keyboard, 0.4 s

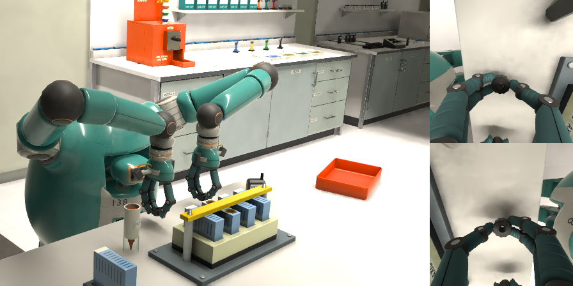R -106 632 1406, -1 100 1, -73 -1 69, 23, tips 0 -20 145, 12 19 146, -12 20 147. L 13 632 1532, -1 100 0, 73 1 -68, 24, tips 0 21 145, 12 -19 146, -12 -20 146. Base. Camera 676, 2 30 95, 100 -7 0

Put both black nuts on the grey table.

R> a1 f24 w1 x14 thumb 0 -14 5 index 0 10 3 middle 0 12 4 L> a1 f23 w2 x14 thumb 0 12 5 index 0 -9 3 middle 0 -9 3
